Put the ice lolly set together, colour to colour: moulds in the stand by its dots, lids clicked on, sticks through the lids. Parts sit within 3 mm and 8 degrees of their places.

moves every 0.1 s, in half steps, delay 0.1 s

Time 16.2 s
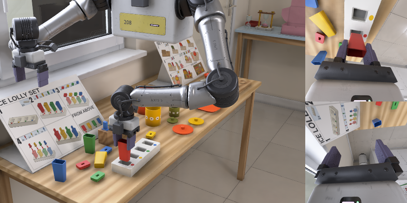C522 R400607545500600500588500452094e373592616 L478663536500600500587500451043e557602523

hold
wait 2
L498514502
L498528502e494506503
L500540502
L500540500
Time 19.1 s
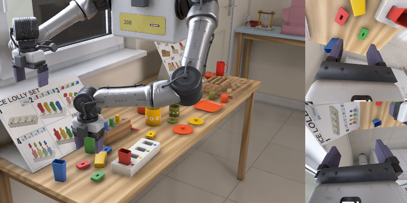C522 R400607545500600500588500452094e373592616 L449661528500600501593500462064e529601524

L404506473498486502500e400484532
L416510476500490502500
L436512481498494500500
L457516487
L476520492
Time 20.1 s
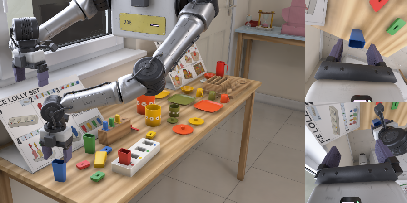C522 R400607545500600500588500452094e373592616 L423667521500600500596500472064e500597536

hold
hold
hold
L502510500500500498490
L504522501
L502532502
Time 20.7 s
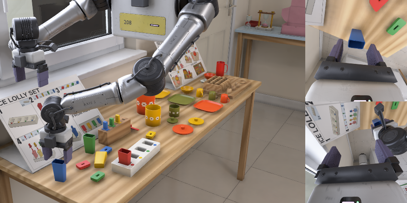C522 R400607545500600500588500452094e373592616 L423668520500600500596500472064e499598537

L502534500500498500500
L500528500
L500516500
L500506500
hold
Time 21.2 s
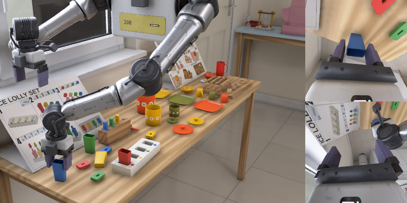C522 R400607545500600500588500452094e373592616 L423674521500600500596500473054e497600540

hold
hold
L500500500500500500477
hold
hold
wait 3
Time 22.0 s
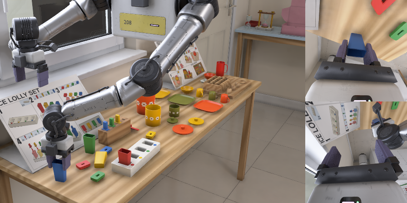C522 R400607545500600500588500452094e373592616 L423675521500600500596500473044e497600541

hold
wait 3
L500478500
L502454502
L516428509500502500500
L537416524500504500500e569488443
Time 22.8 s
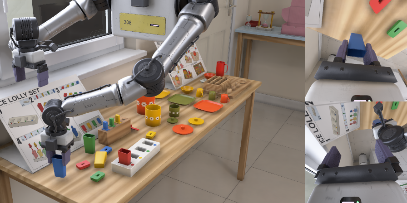C522 R399607545500600500588500452094e373592616 L424668521500600500596500473043e499599538

L560422540500506500500e585492442
L577440553502508500500
L587462564504508499500
L591474567502508498500
L595484566502508498500
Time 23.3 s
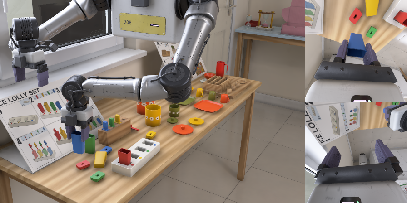C522 R400607545500600500588500452094e373592616 L439653531499600500595501468043e520599525

L595490566502508500500e581510487
L595492566502510500500
L595490566502510498500
L596492568502508498500
L596492568500508500500
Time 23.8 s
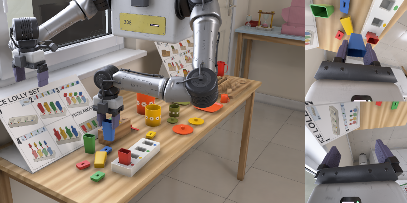C522 R400607545500600500588500452094e373592616 L466648550500600500591500460043e541602523

L596494568500510500500
L595500566502510498500e565506509
L593514564502508498500e563508513
L586532560502506498500
L568550549502506500500
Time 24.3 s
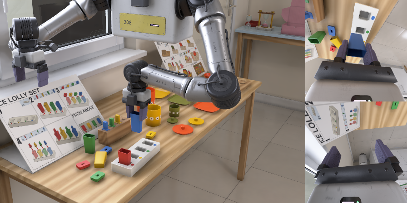C522 R399607545500600500588500452094e373592616 L490649567500600500588500453043e559604525

L545560533
L523554516
L509540506
L502526502
L500516500
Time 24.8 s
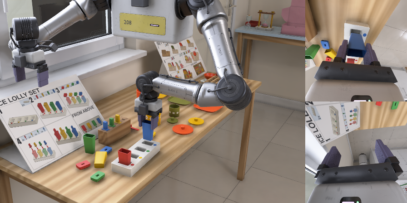C522 R400607545500600500588500452094e373592616 L499662573500600501587500451043e569609531

hold
L500502500
hold
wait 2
L500514500496498499500
L500528502494498499500
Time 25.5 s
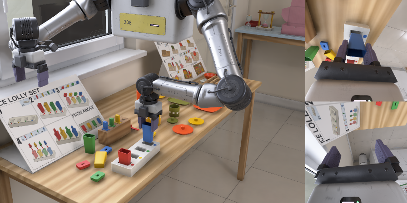C522 R400607545500600500588500452094e373592616 L499663573500600501587500451043e569609531

L501538504494498499500e494512509
L500540502e495508507
L500532498500500500500
L500520498
hold
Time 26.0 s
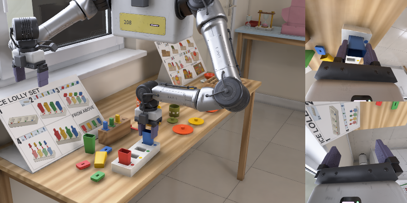C522 R399607545500600500588500452094e373592616 L499672573501600497588498452043e568612534

L500504500
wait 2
L500502498500500500520
L500500498
L500498498
hold
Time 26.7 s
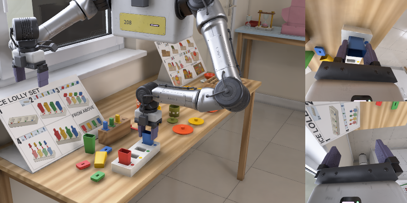C522 R400607545500600500588500452094e373592616 L499672573501600498588499452043e568612534

hold
L500496500
L500482500
L496466499
L477456498
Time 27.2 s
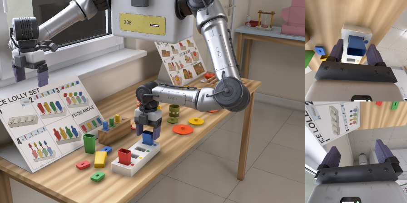C522 R400607545500600500588500452094e373592616 L499671573501600498588498452063e568611533

L455458496500498500500
L426468495500496500500
L406480495502494500500e412510496
L395490495502492502500e405510501
L395496493502490502500e406508507
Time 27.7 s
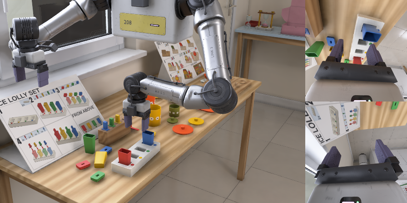C522 R400607545500600500588500452094e373592616 L485662572501600498589499454063e555612532

L395498493500490502500
L395500493500490500500
L395504495502492500500
L399506494502492502500
L415510493500494502500
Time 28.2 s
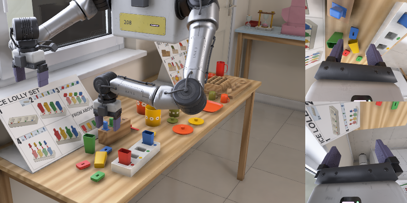C522 R400607545500600500588500452094e373592616 L457662570501600500592499462063e531614535

L432514494
L457518496500498502500
L475518498
L492516499
L498510500e494498499
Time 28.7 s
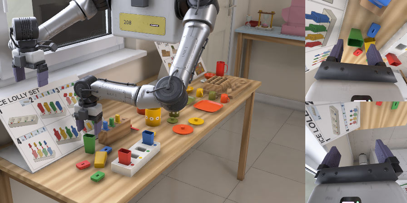C522 R399607545500600500588500452094e373592616 L441665569500600501594500465063e518614541

L500506500
hold
hold
hold
hold
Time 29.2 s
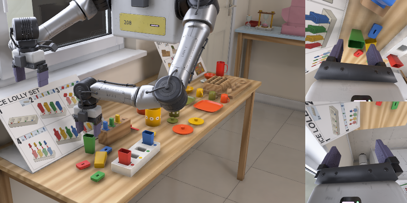C522 R400607545500600500588500452094e373592616 L441667569500600500594500465063e518614540

L500510500498500498491
L502522498
L502532500
L502534500
L500526500
L500516500
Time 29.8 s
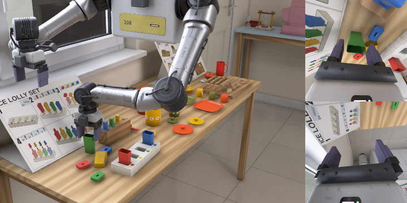C522 R400607545500600500588500452094e373592616 L441673569501600499594499465056e518616542

hold
L500502500
L500500500500498500500
hold
hold
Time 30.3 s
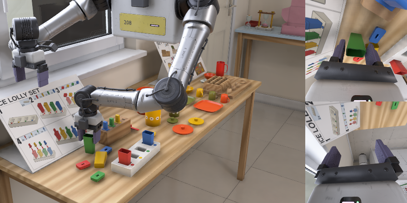C522 R400607545500600500588500452094e373592616 L441675569500600499594499466054e518616543

L500500500500500500476
hold
hold
hold
hold
hold
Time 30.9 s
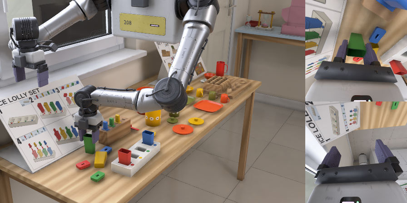C522 R400607545500600500588500452094e373592616 L441675569500600499594499466044e518616543

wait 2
L504482499
L511462496500502500500
L537448491500504500500
L567448486500506500500e557484457
L591456486500508500500e579482453
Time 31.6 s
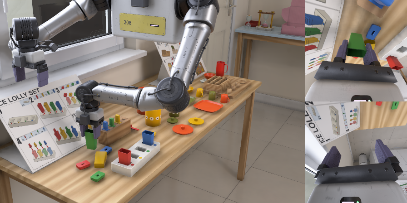C522 R399607545500600500588500452094e373592616 L444668568500600499593500465043e521615540

L601466484500510500500
L605474485500510500500
L605482485502512498500
L605488485502512498500
L603492483500510500500e598474478
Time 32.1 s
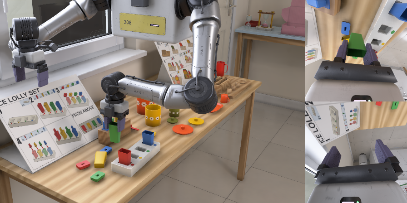C522 R399607545500600500588500452094e373592616 L467660564499600499591501458043e544611530

L591502486500508500500e589474486
L573510489e572480495
L546518494
L524522496500502500500
L510518498
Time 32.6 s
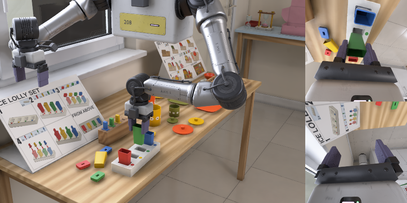C522 R400607545500600500588500452094e373592616 L491660561499600500587500451043e565606527

L502512500
L500506500
hold
hold
hold
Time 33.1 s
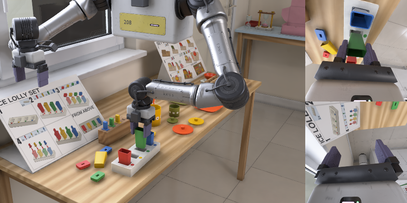C522 R400607545500600500588500452094e373592616 L492663560499600500587500451043e566606528

hold
L498514500498498498500
L498530502495496497500
L500540502495498497500
L500540500
L502532498
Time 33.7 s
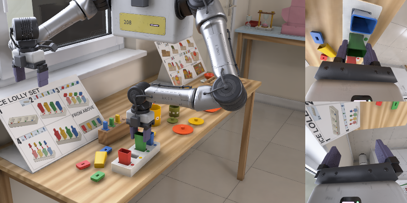C522 R399607545500600500588500452094e373592616 L492669561501600497588498452043e565608530

L500520500
L500508500
hold
hold
L500500498500500500521
L500498498
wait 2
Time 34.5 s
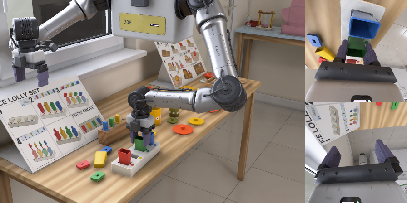C522 R400607545500600500588500452094e373592616 L492673560501600497588498452043e565610531

hold
L500496498
L500480500
L498464500500502500500
L486460501504516499500e480482479
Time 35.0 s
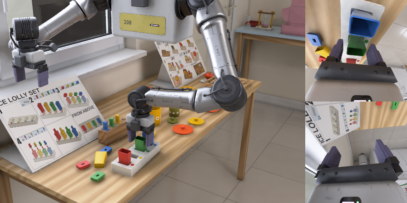C522 R400607545500600500588500452094e373592616 L492671560501600497588498452064e565609530

L472468501507532495500
L463482499509548492500
L465496500510558490500
L472502501510562490500
L474504501508562488500
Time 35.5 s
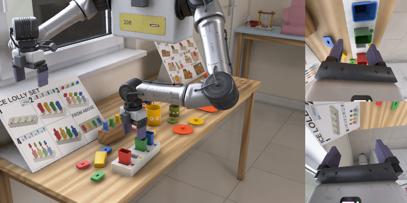C522 R399607545500600500588500452094e373592616 L485664560506600502568498426064e556605525

L476506500508562486500
L473506499508562486500e435478487
L475506498505562485500
L475506496501564486500
L475506496501564486500
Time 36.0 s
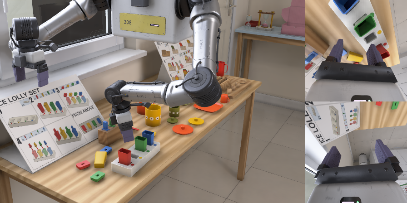C522 R400607545500600500588500452094e373592616 L479666560519598502518499402064e540600522

L475506496499562486500
L475506494497562484500
L475508496495562485500
L475508494494562487500
L473508495492562487500e437478509
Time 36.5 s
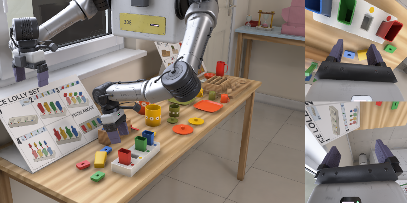C522 R400607545500600500588500452094e373592616 L472668559529595487461499408064e523596523

L472508493492562487500
L470508493490562488500
L471508495488562490500
L471510495488564492500
L471510495487562494500
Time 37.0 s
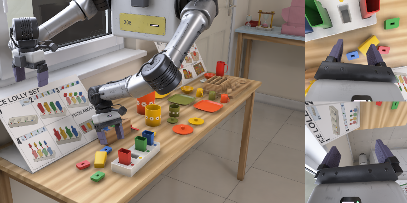C522 R400607545500600500588500452094e373592616 L465670557525589463418499443064e508591526

L468512494487560494500
L467514496487556496500
L467518498489548498500e485508517
L473520499492532499500e501522514
L482522499496516501500e506528513
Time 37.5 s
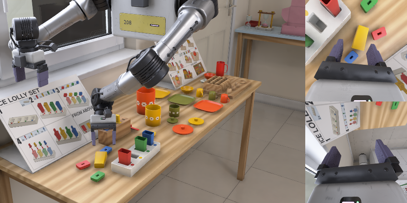C522 R399607545500600500588500452094e373592616 L456674556504583445400500492064e499589531

L490518500498508500500e508524511
L496512501e511520506
L500508500
hold
hold
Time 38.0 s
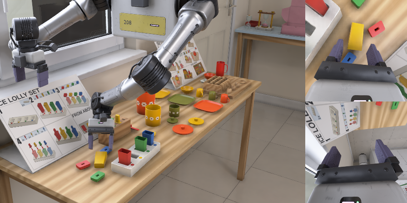C522 R399607545500600500588500452094e373592616 L454678556500582443400500501064e501595533

hold
hold
L502510500500498500490
L502522500500496500500
L502530502
L500532502
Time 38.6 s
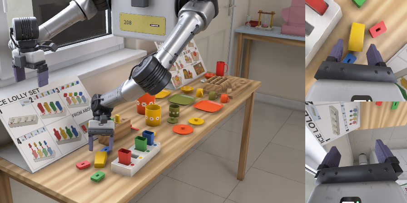C522 R400607545500600500588500452094e373592616 L454680556501582443400500499064e501596534

L500526500
L500516500
L500506500
hold
hold
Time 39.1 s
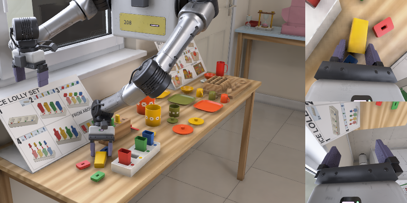C522 R400607545500600500588500452094e373592616 L454685556501582443400500499054e501599537

L500500500500500500477
hold
hold
hold
hold
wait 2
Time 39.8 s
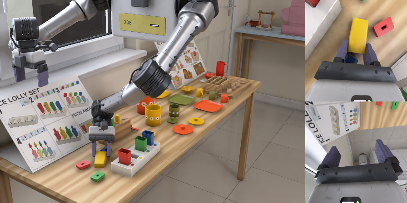C522 R400607545500600500588500452094e373592616 L454685556501582443400500499044e501599537

hold
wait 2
L500482500506502501500
L500464500516506499500
L500456500534512498500
L503462504550518497500
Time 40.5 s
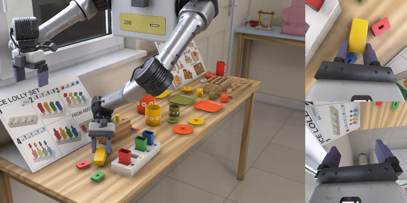C522 R400607545500600500588500452094e373592616 L454681556500586449400501502043e503597533

L505464507560520495500
L508466509564522493500
L510466508563522491500
L513466506563520489500
L519466503565520486500
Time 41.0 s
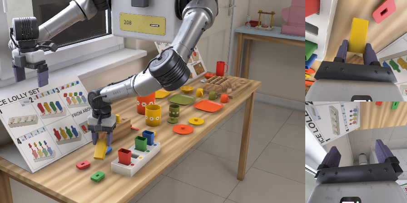C522 R400607545500600500588500452094e373592616 L456672558500600495402501519043e515587520

L523466502564522484500
L526468499562522483500
L528470499561522479500
L534474496559522475500
L537476493557520476500e496520513
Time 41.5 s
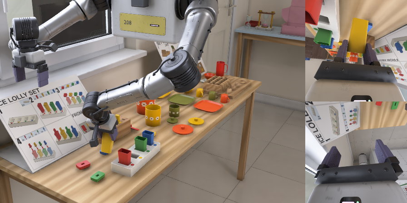C522 R400607545500600500588500452094e373592616 L463663558522583551408500539043e523586517

L550480485545516480500
L562484474530512484500
L573492464
L575496464503502495500e557488479
L560502471e548488483
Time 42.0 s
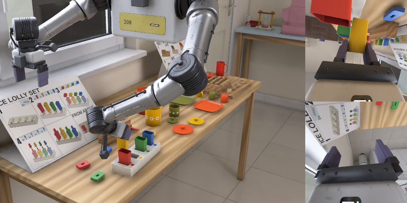C522 R400607545500600500588500452094e373592616 L478659552538562569413500549043e529589517

L539506479e531494490
L518510489
L506508497
L500506500
hold
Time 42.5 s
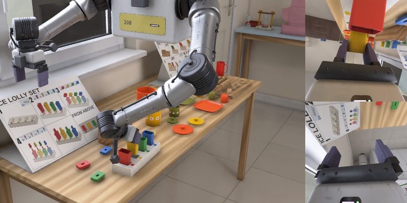C522 R400607545500600500588500452094e373592616 L485660548539562568413500549043e536588515

hold
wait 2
L503514504
L503530506502500502500
L503540506
L500540502
